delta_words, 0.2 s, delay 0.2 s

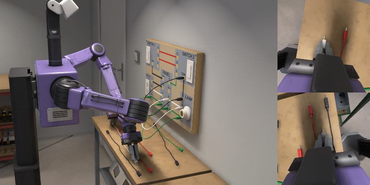R -7 721 1394, 21 82 -54, -94 1 -35, 12. L -153 721 1861, -20 82 53, 93 0 36, 12. Camera 1563, 0 27 96, 100 -2 0

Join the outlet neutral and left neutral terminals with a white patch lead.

R left 7 up 54 away 16 ccw 6 close 12 L right 8 up 59 cw 5 close 12
